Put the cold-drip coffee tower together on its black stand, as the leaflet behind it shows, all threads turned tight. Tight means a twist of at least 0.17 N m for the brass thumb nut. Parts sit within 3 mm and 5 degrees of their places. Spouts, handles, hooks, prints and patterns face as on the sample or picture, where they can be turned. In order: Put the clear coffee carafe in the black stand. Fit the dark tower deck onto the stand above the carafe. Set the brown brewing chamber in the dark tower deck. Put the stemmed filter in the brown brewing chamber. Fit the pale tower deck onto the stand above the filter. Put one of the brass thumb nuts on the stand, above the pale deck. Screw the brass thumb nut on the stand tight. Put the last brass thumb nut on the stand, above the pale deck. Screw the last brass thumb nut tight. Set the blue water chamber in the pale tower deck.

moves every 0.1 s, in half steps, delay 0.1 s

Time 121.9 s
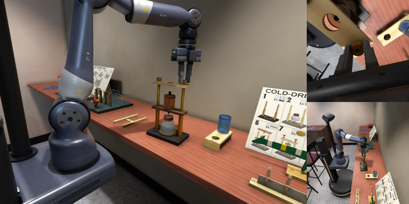C515 R532526418501600499594500533022e454459386

R500500500501608498500
R500500500501608498500
R500500500501610498500
R500500500501602498500
R500500500501564498500
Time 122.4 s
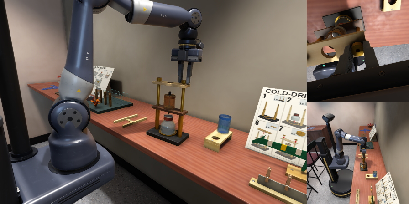C515 R532526418500600500578499437022e454459386

hold
R500500500500504500500
hold
hold
R500500500500500500510
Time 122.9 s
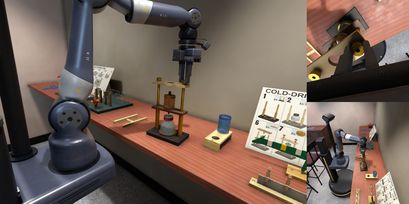C515 R532526418501600500556500417022e454459386

R500500500500500500507
hold
hold
R498498499500492500500
R498498499500456500500
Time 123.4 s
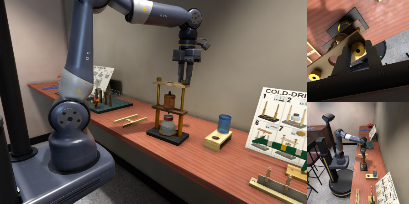C515 R532526418501600500557500418029e454459386

R498500499500418500500
R500500500500398500500
R500500500500396500500
R500498497500396500500
R500498497500396500500
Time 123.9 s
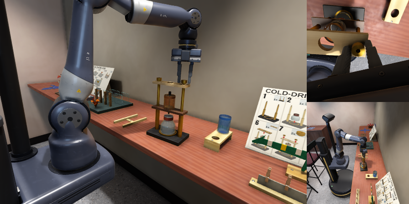C515 R532526418500600500599499484029e454459386

R500498500500396500500
R500500500500396500500
R498500499500396500500
R498500499500396500500
R500498500500396500500
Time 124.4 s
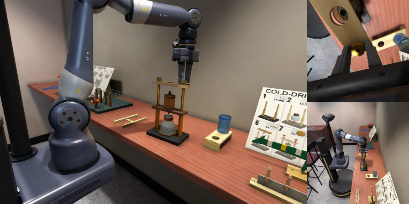C515 R532526418501600500569500572029e454459386

R500498500500396500500
R500500500500396500500
R498500499500396500500
R500500497500396500500
R501498498500396500500
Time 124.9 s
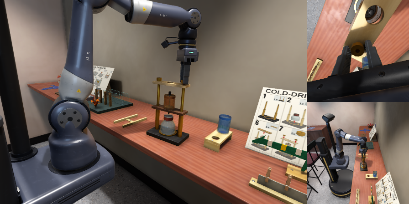C515 R532526418501600500479500598029e454459386

R500498500498396499500
R500500500498396499500
R498500499500396500500
R498498499500396500500
R498498499500396500500
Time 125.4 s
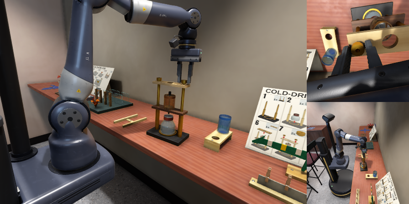C515 R532526418501600500407501537029e453459386

R500500500500396500500
R501500498500394500500
R500498500498394499500
R500498500498396499500
R498500499500396500500
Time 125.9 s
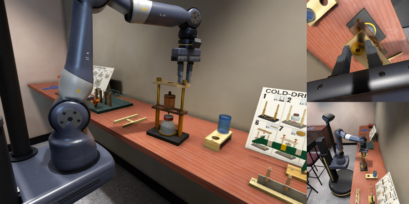C515 R532526418501600500418501443029e453459385

R500500497499396502500
R500498500500398500500
R500498500500394500500
R498500499500402500500
R498500499500438500500
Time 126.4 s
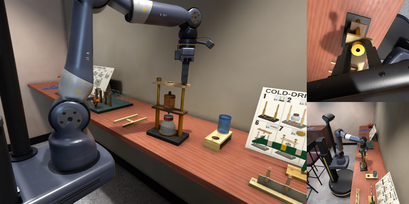C515 R532526418501600500501500400029e454459386

hold
hold
R500500500500500500470
hold
hold
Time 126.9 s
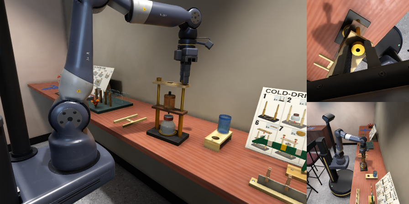C515 R532526418501600500519500402024e454459386

hold
R500498500500508500500
R500498500500548500500
R500498500500588500500
R500498500500608500500
